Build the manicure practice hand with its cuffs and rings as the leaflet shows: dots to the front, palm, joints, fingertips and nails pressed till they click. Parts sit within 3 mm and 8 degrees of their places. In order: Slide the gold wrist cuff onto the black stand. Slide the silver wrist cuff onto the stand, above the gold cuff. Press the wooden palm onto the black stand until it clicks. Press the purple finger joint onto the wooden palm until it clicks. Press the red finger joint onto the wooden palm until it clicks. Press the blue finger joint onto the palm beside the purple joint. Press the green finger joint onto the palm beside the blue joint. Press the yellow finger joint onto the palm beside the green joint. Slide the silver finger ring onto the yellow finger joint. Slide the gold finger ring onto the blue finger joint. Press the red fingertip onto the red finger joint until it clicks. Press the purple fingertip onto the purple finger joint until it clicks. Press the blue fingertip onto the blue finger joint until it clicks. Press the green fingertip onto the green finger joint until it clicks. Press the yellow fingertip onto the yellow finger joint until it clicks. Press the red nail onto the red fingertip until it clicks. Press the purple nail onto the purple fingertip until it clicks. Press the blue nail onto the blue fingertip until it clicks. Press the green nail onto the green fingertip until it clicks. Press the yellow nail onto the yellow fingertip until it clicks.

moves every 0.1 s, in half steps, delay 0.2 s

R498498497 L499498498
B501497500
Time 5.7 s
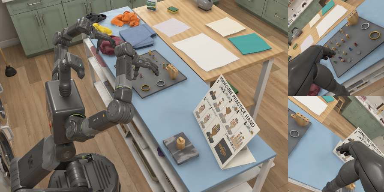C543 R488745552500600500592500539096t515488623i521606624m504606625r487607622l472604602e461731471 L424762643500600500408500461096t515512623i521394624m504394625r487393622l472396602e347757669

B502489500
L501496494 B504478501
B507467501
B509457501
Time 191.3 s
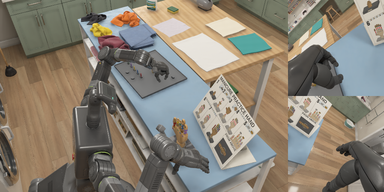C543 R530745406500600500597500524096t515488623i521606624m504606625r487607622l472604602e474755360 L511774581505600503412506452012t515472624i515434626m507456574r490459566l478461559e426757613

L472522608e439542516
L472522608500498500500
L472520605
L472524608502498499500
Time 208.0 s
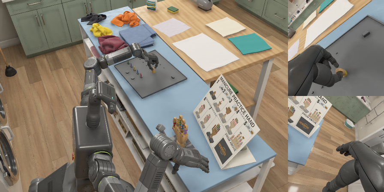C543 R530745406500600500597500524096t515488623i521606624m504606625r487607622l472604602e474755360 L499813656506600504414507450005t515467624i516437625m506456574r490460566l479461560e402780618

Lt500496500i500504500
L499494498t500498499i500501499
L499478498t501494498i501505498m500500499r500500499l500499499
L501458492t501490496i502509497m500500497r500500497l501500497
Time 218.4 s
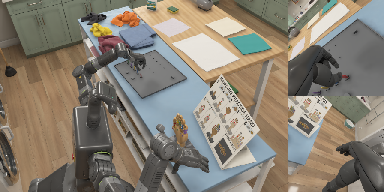C543 R530744406500600500597500524096t515488623i521606624m504606625r487607622l472604602e474755360 L477804643507600504415509449004t515467624i516439625m507456574r490460566l479461559e383789614

hold
hold
hold
hold
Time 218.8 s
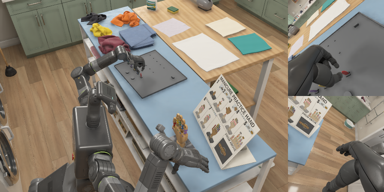C543 R530745406500600500597500524096t515488623i521606624m504606625r487607622l472604602e474755360 L477808644507600505415509449004t515467624i516439625m507456574r490460566l479461559e381790613

hold
L500498497
L502496496
hold
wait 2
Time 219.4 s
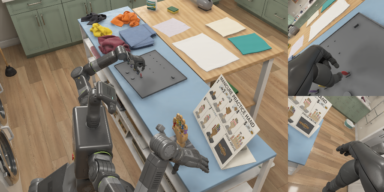C543 R530745406500600500597500524096t515488623i521606624m504606625r487607622l472604602e474755360 L477808644507600505415509449004t515467624i516439625m507456574r490460566l479461559e382790613

L500508500500502500500
L500518500
L499522498
L499518498t500499500i500501500
L499512498t500496501i500503501
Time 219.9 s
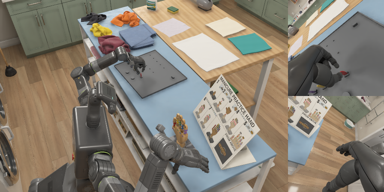C543 R530745406500600500597500524096t515488623i521606624m504606625r487607622l472604602e474755360 L477811644507600505414509450004t515467624i516439625m507456574r490460566l479461559e381791613

L500506500
L500502500t500496500i500505500
Lt500494500i501507500
Lt500494500i501506500
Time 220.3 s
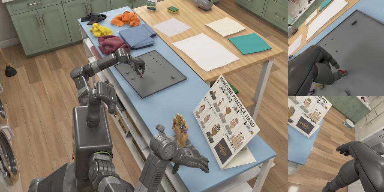C543 R530745406500600500597500524096t515488623i521606624m504606625r487607622l472604602e474755360 L477813644507600505414509450000t515463625i516443626m507456574r490460566l479461559e380791612

Li501505499
Lt500495498i501507498
L500496497t501491496i502511496m500500497r500500497l500499498
L501480494t501488495i502513495l501500497
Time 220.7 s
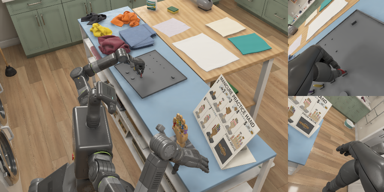C543 R530745406500600500597500524096t515488623i521606624m504606625r487607622l472604602e474755360 L477813644507600505414509450000t515460625i516446626m507456574r490460566l479461559e380791612

L503460488m500500497r500500497l501499497
L511446459m500500497r500500497l501499498
L521444429500502500500m500500497l501500498
L528448408m500500497r500500497l500500498
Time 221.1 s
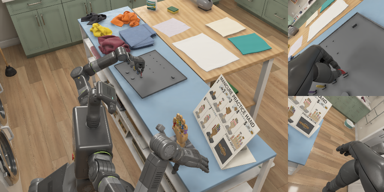C543 R530745406500600500597500524096t515488623i521606624m504606625r487607622l472604602e474755360 L478807640508600505414509449000t515460624i516448626m507456570r490460562l479460556e382790613

L530456401500502500500
L532462397m500500497r500499497l500500498
L532464394499502498500
L531466396t502488496m500500497r500499498l500499498
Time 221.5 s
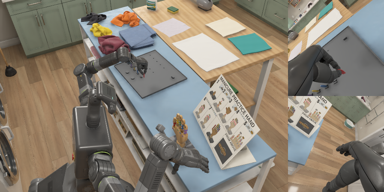C543 R530745406500600500597500524096t515488623i521606624m504606625r487607622l472604602e474755360 L485797620508600505414510451000t515460624i516448626m507456566r490459559l479460554e389785616

L531466396500502500500
L532466394500502500500e570452506
L532466397500502500500i502511496m500499499r500499499l500499499e574442501
L530464398499502498500e578434493
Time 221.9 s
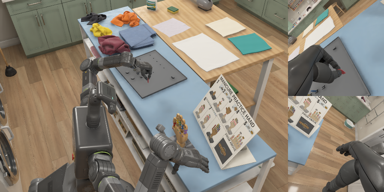C543 R530745406500600500597500524096t515488623i521606624m504606625r487607622l472604602e474755360 L492791598509599505413510452000t515460624i516448626m507456564r490459557l478459552e402776618

L531464396
L531466396500502500500
L531466396
L530466398499502498500e585432462
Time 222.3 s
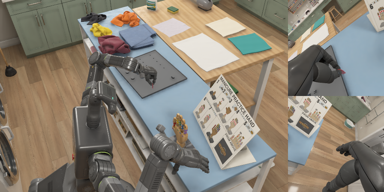C543 R530745406500600500597500524096t515488623i521606624m504606625r487607622l472604602e474755360 L499783576510599505413511453000t515460624i517447626m507455563r490458556l478458551e419762616

L530466398499502498500e582430452
L529466397e581434445
L529466397500502497500e580438436
L531466396e575442430
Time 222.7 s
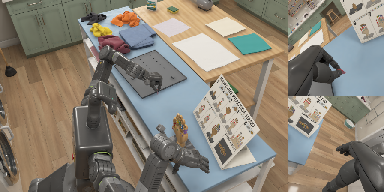C543 R530745406500600500597500524096t515488623i521606624m504606625r487607622l472604602e474755360 L506777554510599505412511453000t515460624i517447626m507455563r490458556l478458551e437748606

L527464398499502498500e568448425
L527466398e563452418
L529466400499502498500e558456415
L530468398500504497500e554462410
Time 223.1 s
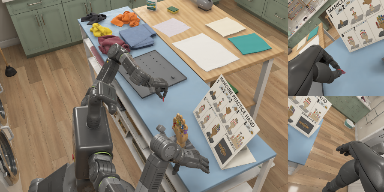C543 R530745405500600500597500524096t515488623i521606624m504606625r487607622l472604602e474755360 L512771535511599505412512454000t515460624i517447626m507455563r490458556l478458551e449739594

L530470398e549468407
L530480398e545476405
L528490405499502498500e539484409
L517516434
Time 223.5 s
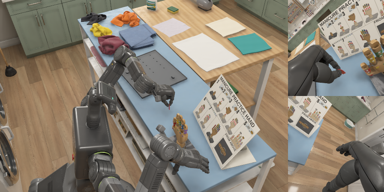C543 R530745405500600500597500524096t515488623i521606624m504606625r487607622l472604602e474755360 L519764510511599505411513456000t515460624i517447626m507455563r490458556l478458551e463729570

L505534471
L500528493
hold
hold
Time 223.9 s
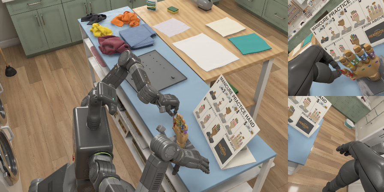C543 R530745405500600500597500524096t515488623i521606624m504606625r487607622l472604602e474755361 L522769501512599505411513456000t515460624i517447626m507455563r490458556l478458551e467729563

hold
hold
hold
L496498505t503488496r500499499
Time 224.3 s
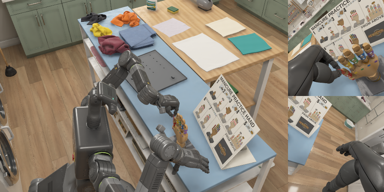C543 R530745405500600500597500524096t515488623i521606624m504606625r487607622l472604602e474755361 L522769500512599505411513456000t515460624i517447626m507455563r490458556l478458551e468730563

L495498506
hold
L497498502
hold
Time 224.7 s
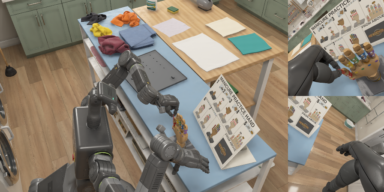C543 R530745405500600500597500524096t515488623i521606624m504606625r487607622l472604602e474755361 L522769501512599505411513456000t516460624i517447626m507455563r490457556l478458551e468730563

hold
L501500504500498497500
L504502505501496494500
L502502503502496496500
L500502503
L497502502
